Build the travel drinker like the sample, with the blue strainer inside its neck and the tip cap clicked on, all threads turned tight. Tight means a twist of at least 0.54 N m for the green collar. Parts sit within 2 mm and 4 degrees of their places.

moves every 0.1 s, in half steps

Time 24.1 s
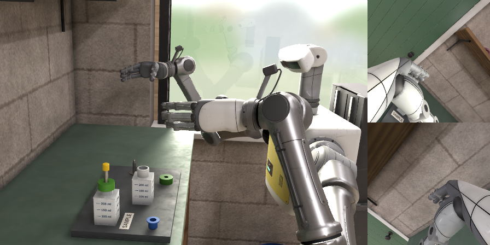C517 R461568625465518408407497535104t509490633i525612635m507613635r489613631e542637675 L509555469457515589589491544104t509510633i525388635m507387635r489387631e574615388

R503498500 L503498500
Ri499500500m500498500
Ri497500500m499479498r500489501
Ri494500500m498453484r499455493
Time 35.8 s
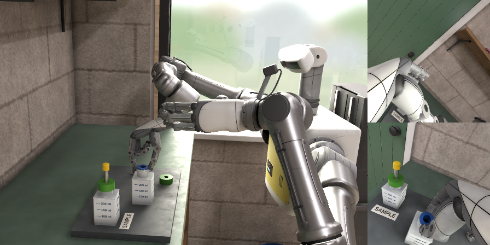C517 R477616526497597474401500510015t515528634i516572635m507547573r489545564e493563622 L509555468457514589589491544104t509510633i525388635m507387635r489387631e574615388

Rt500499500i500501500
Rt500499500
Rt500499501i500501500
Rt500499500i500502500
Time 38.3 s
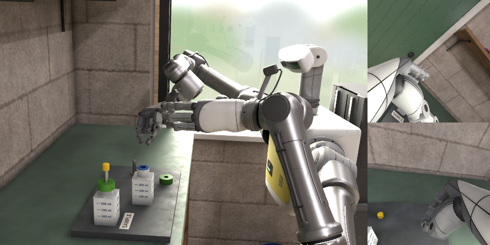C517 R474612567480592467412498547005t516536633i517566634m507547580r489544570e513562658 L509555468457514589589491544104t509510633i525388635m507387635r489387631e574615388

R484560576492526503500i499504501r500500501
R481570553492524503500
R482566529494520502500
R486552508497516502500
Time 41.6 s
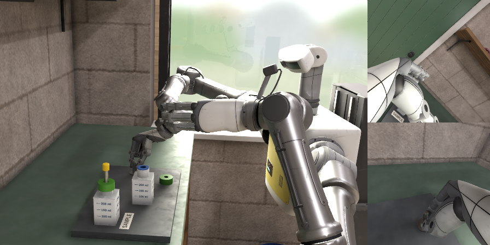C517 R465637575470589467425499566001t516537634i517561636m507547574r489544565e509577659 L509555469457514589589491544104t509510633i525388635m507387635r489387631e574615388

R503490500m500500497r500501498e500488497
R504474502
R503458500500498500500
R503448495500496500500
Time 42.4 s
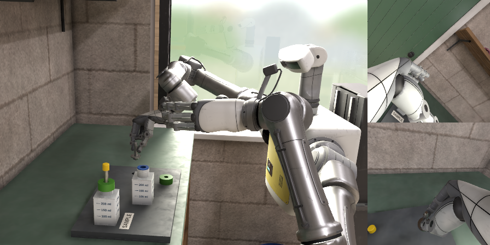C517 R468616564475590463417499556001t516537635i517561636m507548572r489545564e509567655 L509555469457515589589491544104t509510633i525388635m507387635r489387631e574615388

R520436418499480498500
R523444416500480500500
R525448412498480501500
R525456409498480501500e470474429
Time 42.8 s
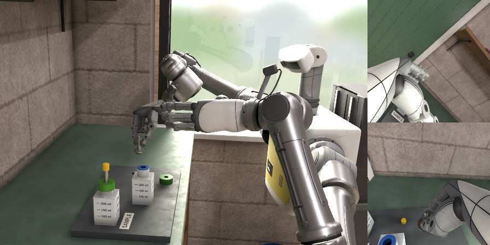C517 R472604545481590460410500543001t516537635i517561636m507548572r489545564e502561642 L509555468457514589589491544104t509510633i525388635m507387635r489387631e574615388

R525468412499480498500e474478431
R523482419499482498500
R517500438498486501500
R512516463498488501500
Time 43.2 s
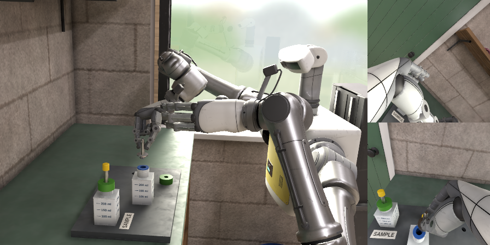C517 R476602529486590458405500532001t516537635i517561636m507548572r489545564e497557628 L509555468457514589589491544104t509510633i525388635m507387635r489387631e574615388

R508520484
hold
R501502502
hold
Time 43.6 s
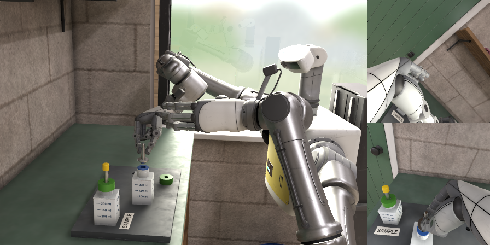C517 R477604527487590458405500530001t516537635i517561636m507548572r489545564e495559626 L509555468457514589589491544104t509510633i525388635m507387635r489387631e574615388

hold
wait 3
R504498505t500507498r500501500
Rt500507498
Rt500507498
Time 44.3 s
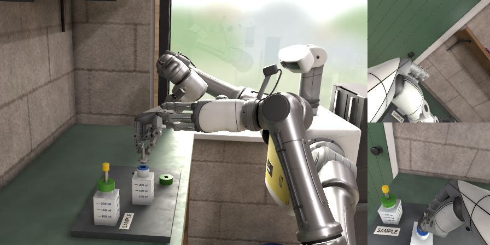C517 R477604527487590458405500530001t516537635i517561636m507548572r489545564e496559626 L509555468457514589589491544104t509510633i525388635m507387635r489387631e574615388

Rt500507498
R501500502t500507498
R501506502498498501500t500506498
R503512500t500506498
R501516502t500506498
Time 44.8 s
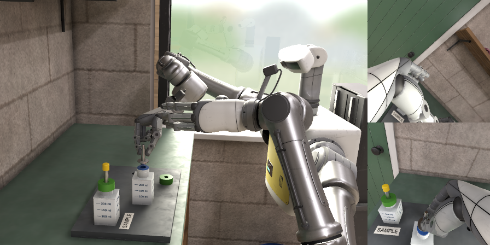C517 R477606527487589457404500529001t516538634i517561636m507548572r489545564e495560626 L509555468457514589589491544104t509510633i525388635m507387635r489387631e574615388

R501516502t500507498
R502514503t500507498
R504512502t500507498
R501508502t500507498
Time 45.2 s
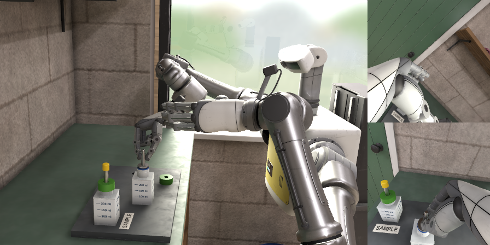C517 R477610527487589457404500529001t516538634i517561636m507548572r489545564e495562626 L509555468457514589589491544104t509510633i525388635m507387635r489387631e574615388

R501502502t500507498
Rt500507498
Rt500507498
Rt500507498
Rt500505499i501495499
Rt500502500i500498500
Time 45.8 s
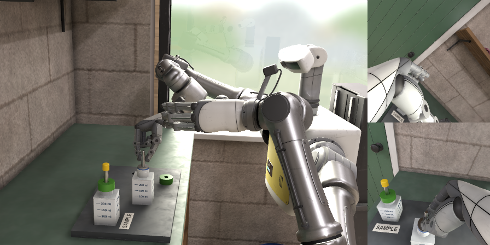C517 R477610527487589457404500529001t516538634i517561636m507548572r489545564e494562626 L509555468457514589589491544104t509510633i525388635m507387635r489387631e574615388

Rt500499500i500501500
hold
Rt500499499i500501499
Rt500499500i500501500
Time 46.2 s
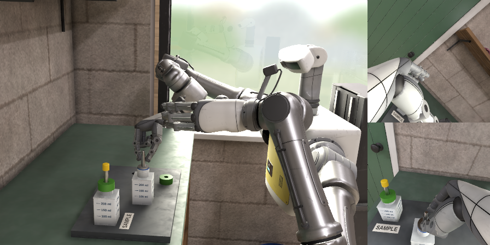C517 R477610527487589457404500529003t516536634i517563636m507547572r489545564e494562626 L509555468457514589589491544104t509510633i525388635m507387635r489387631e574615388

Rt499497500i499503500
Rt499495500i499506500m500500502r500499502
Rt499496500r500499505
Rt500499500m500500502r500499505
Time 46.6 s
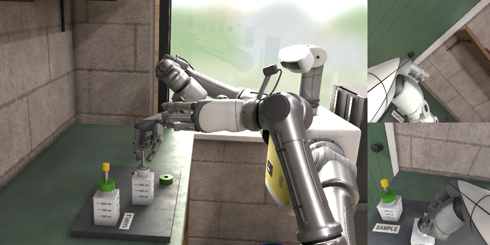C517 R477610527487589457404500529008t516533634i517566635m507547573r489545565e494562626 L509555468457514589589491544104t509510633i525388635m507387635r489387631e574615388

R502494503m500500502r500499505
R502476506m499500502
R503458508m499500502
R505452509m500500502
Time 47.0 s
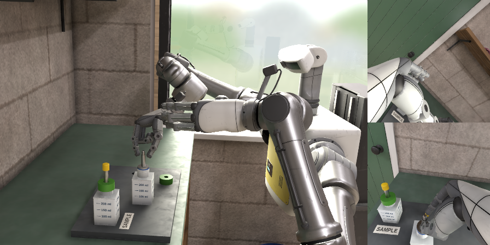C517 R477605528487589457404500529010t516532634i516569636m507547576r489544571e496560627 L509555468457514589589491544104t509510633i525388635m507387635r489387631e574615388

R505456509m500500502
R503472508m500500502
Rm500500502
Rm500500502
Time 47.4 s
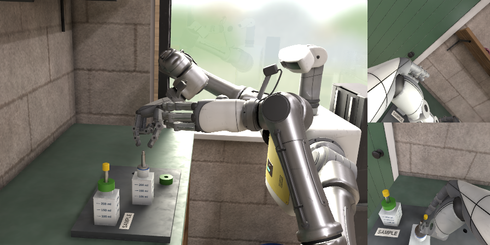C517 R477599529487589457404500529010t516532634i516569636m507547578r489544571e497557628 L509555468457514589589491544104t509510633i525388635m507387635r489387631e574615388

R501500502m500500502
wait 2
Rt500498500i500502500m500500501
Rt498490502i500513502m499501511
Rt496475502i502526502m498510534
